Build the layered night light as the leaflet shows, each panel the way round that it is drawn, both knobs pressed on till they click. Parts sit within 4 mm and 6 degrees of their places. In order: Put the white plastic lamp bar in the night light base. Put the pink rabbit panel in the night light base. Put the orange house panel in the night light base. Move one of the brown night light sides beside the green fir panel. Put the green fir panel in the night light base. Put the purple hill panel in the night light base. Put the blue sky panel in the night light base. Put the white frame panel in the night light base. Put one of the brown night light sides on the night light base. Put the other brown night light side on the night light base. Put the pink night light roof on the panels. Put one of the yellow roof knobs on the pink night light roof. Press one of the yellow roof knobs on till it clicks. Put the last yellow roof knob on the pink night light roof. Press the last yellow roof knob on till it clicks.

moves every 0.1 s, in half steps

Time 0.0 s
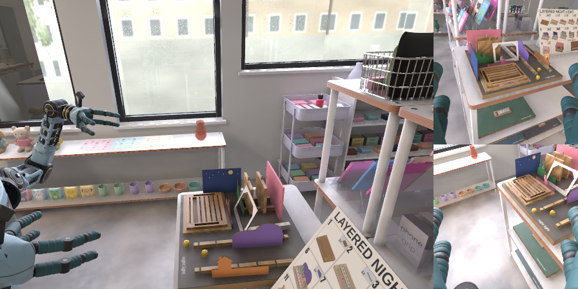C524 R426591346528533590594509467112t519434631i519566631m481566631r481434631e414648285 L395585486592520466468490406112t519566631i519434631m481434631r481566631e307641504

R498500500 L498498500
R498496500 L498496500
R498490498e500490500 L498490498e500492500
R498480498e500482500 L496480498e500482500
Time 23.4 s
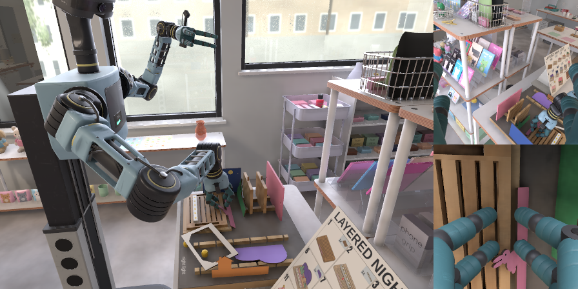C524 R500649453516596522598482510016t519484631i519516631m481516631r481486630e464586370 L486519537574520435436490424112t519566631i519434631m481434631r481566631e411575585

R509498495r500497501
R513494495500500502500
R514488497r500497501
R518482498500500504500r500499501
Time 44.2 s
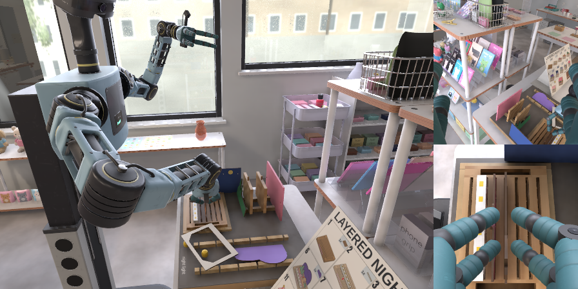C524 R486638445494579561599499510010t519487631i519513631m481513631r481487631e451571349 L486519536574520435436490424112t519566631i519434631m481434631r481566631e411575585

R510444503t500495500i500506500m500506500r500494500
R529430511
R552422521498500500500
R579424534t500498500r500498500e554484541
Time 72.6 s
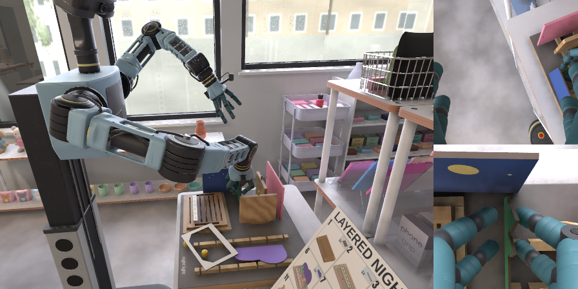C524 R517645470497592540600500509014t519485631i519515631m481515631r481485631e476573387 L513583511557582495474513404112t519566631i519434631m481434631r481566631e432514567

hold
R498498500t500506500i500496500m500495500r500505500
Rt500506500i500495500m500495500r500505500
Rt500505500m500495500r500505500
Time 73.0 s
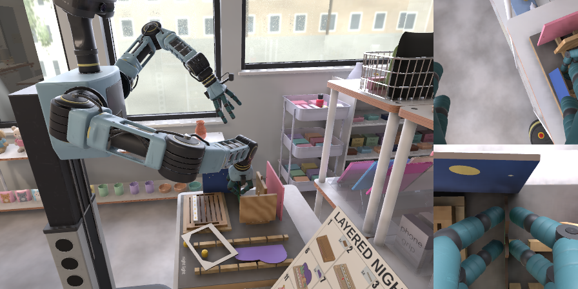C524 R517645470496592540600500510004t519491631i519511631m481510631r481490631e476573387 L513583511557582495474513404112t519566631i519434631m481434631r481566631e432514567

Ri500495500m500495500r500505500
Rt500505497i500494497m500494497r500506497
Rt500512493i500482491m500483491r500517491
Rt500519489i500473483m500473483r500527483
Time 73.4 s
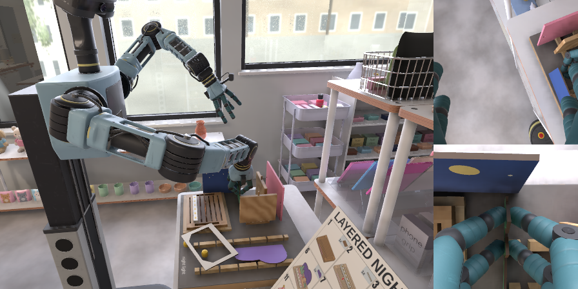C524 R517645470496592540600500510000t519494631i519509631m481508631r481493631e476573387 L513583511557582495474513404112t519566631i519434631m481434631r481566631e432514567

Rt500520488i500471481m500471481r500528481
hold
R496490498
R498482498
R498470498
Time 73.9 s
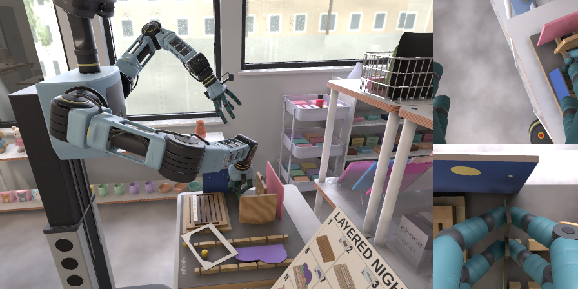C524 R517645470496592540600500510000t519496630i519508630m481507631r481494630e476573387 L513583511557582495474513404112t519566631i519434631m481434631r481566631e432514567

R498460500
R496448500
R496438500
R498440500
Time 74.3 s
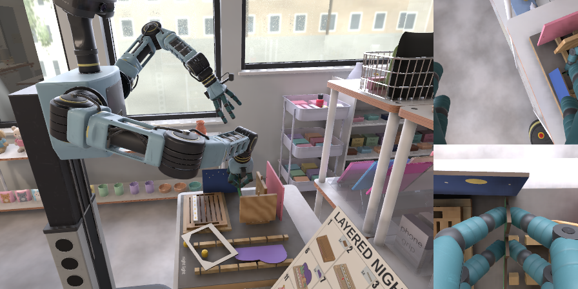C524 R517638470496592540600500509000t519496630i519508630m481507631r481494630e477569385 L513583511557582495474513404112t519566631i519434631m481434631r481566631e432514567

R498450500
R498468500
hold
hold
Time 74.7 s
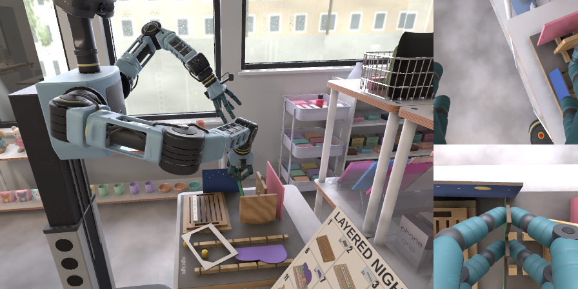C524 R517631470496592540600500509000t519496630i519508630m481507631r481494630e477567384 L513583511557582495474513404112t519566631i519434631m481434631r481566631e432514567

hold
hold
R486496495t499518489i500471481m500472481 L490498497500508502500
R473492489500500498500 L482498496498516502500
R455492484 L472504495498528502500
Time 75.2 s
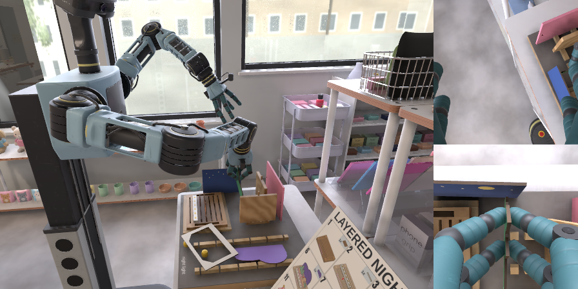C524 R515630469496592540600500510000t519496630i519508630m481507631r481494630e477566383 L512583511557582493471512405112t519566631i519434631m481434631r481566631e431515568

R440498478500498498500 L466514495496534504500
R415508470500496498500 L462524494495540506500
R397518462500496496500 L462530494495542506500
R389528459500496496500 L461538492495544506500
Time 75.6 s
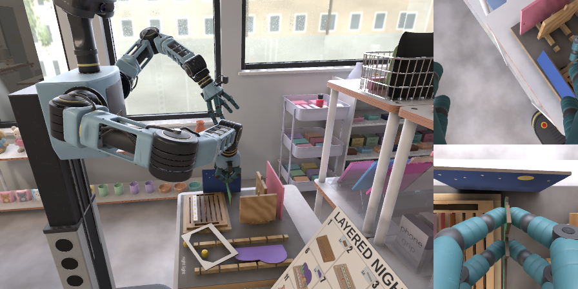C524 R503631465498592540599497511000t518496630i519508630m481507630r481494630e474566374 L506587510552583480451509413112t519566631i519434631m481434631r481566631e427520574

R397536462 L461548492497544506500
R424542471 L463560492497542506500
R454542481498498500500 L467568493497538506500
R477530492 L474566496497528506500
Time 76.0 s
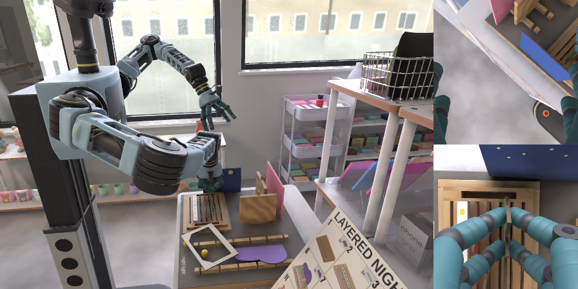C524 R490637460499592540599496512000t518496630i519508630m481507630r481494630e469568367 L500596508542584467431506428112t519566631i519434631m481434631r481566631e425527579

R490516497 L484556498
L490534499500508502500
hold
R496500498 L494504497
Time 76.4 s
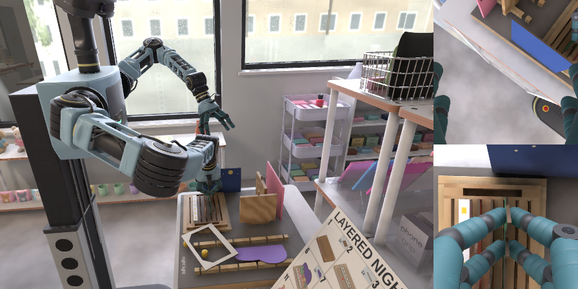C524 R489639460499592540599496512000t518496630i519508630m481507630r481494630e469569367 L498603508538585463426505433112t519566631i519434631m481434631r481566631e426530579

hold
Rt500518490
hold
R498500500498500500500
R498504502492500499500e512492517
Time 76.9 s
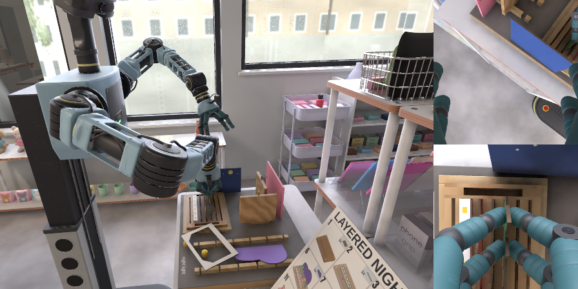C524 R489639460499592539599496512000t519495630i519508630m481507630r481494630e469569367 L498603508538585463426505433112t519566631i519434631m481434631r481566631e427530579

R498506502488500499500
R498510502
R498510502
R498508504
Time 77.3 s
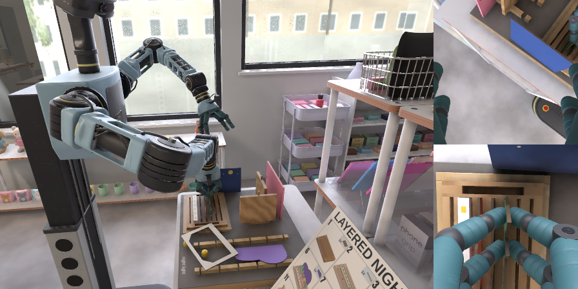C524 R489641460499594535599496513000t519495630i519508630m481507630r481494630e471568370 L498603508538585463426505433112t519566631i519434631m481434631r481566631e427530579

R498504502502500500500
R498504500506500501500
R498506496510500501500
R499510494
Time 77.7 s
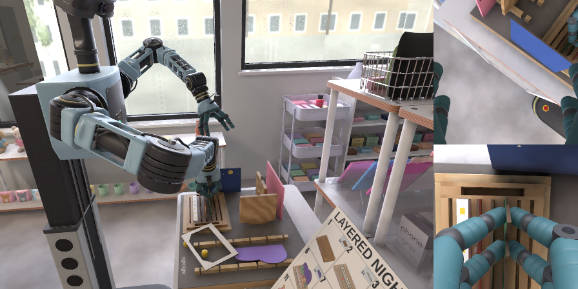C524 R489642460499593536599496513000t519495630i519508630m481507630r481494630e470569369 L498603508538585463426505433112t519566631i519434631m481434631r481566631e427530579

R499510494506500501500
R498508496504500500500
hold
hold
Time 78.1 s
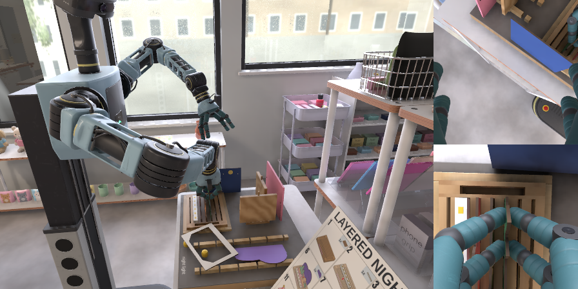C524 R489644460498592539599496512000t519495630i519508630m481507630r481494630e469570368 L498603508538585463426505433112t519566631i519434631m481434631r481566631e427530579

hold
R498498500t500513493i500477486m500478486r500521487
Rt500505498i500492496m500492496r500508496
Rt500499500i500501500m500501500r500499500
Rt500497500i500503500m500503500r500497500
Rt500496500i500504500m500504500r500496500
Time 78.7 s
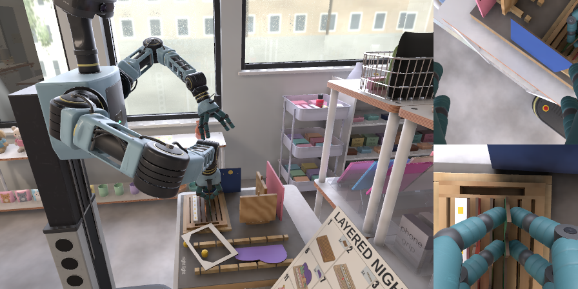C524 R489643460499592540599496512000t519494631i519510631m481508631r481492631e469570368 L498603508538585463426505433112t519566631i519434631m481434631r481566631e427530579

hold
Rt500497500i500501500
Rt500497500r500498500
Rm500501500
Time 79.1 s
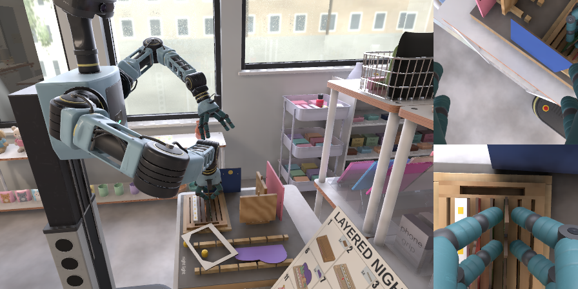C524 R489643460499592540599496512007t519489631i519513631m481512631r481489631e469570368 L498603508538585464426505433112t519566631i519434631m481434631r481566631e427530579

Rt500498500
hold
hold
R498486498
R498470496
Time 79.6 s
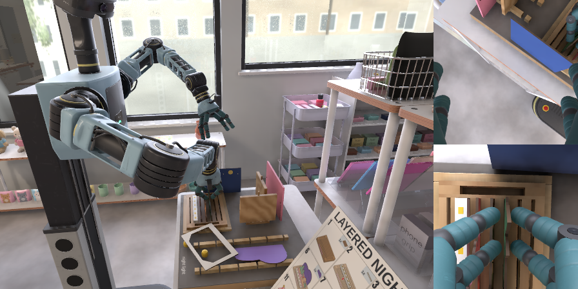C524 R489643460498592540599496512009t519487631i519513631m481512631r481488631e469570368 L498603508538585463426505433112t519566631i519434631m481434631r481566631e427530579

R503450492
R507436487t500493500i500507500m500507500r500493500
R519416470t500485500i500516500m500516500r500484500
R533404449
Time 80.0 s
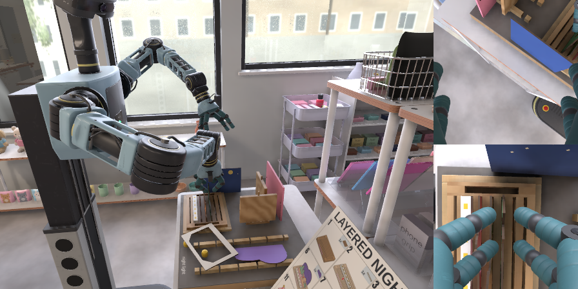C524 R490635458499592540599496512016t519484631i519515631m481515631r481485631e468566364 L498603508538585463426505433112t519566631i519434631m481434631r481566631e427530579

R550406422498502502500t500491500i500510500m500510500r500490500
R564422402
R575448387498502504500
R582474379
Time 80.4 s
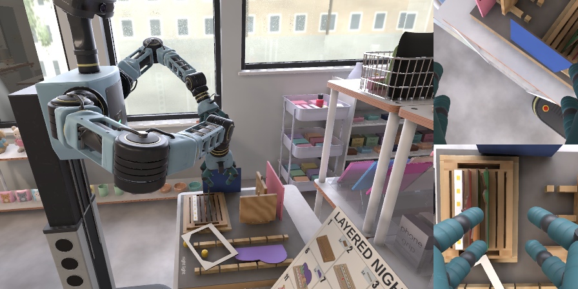C524 R498621446499592539599496511039t519472631i519528631m481528631r481472631e462560356 L498603508538585463426505433112t519566631i519434631m481434631r481566631e426530579

R582506375498502504500
R582532379e482500482
R575562389e491512493
R566586400496502500500 Le502506502
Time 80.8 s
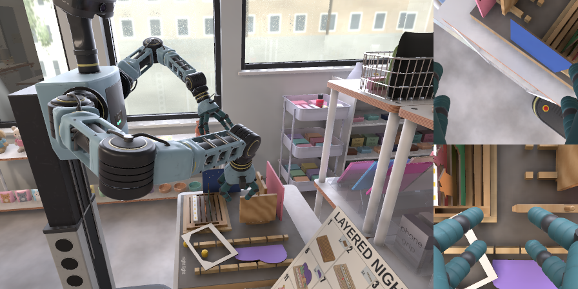C524 R514623424497592539599499511040t519472631i519528631m481528631r481472631e458560352 L498603508538585464426505433112t519566631i519434631m481434631r481566631e427530579

R550604422
R536612443496502500500
R519600466
R508580481
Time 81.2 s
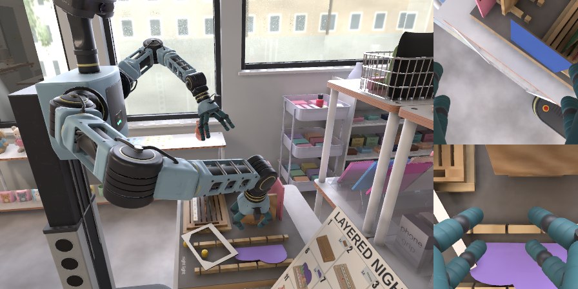C524 R521640413496593538600500510040t519472631i519528631m481528631r481472631e460566354 L498603508538585464426505433112t519566631i519434631m481434631r481566631e426531580

R501550492
hold
hold
hold
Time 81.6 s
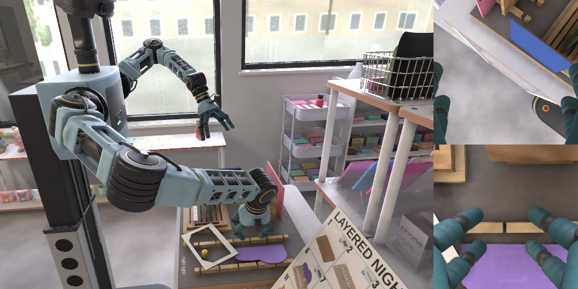C524 R521646412497593537600499510040t519472631i519528631m481528631r481472631e460568356 L498603508538585464426505433112t519566631i519434631m481434631r481566631e426531580

hold
R498510502
R500518502
R500524502
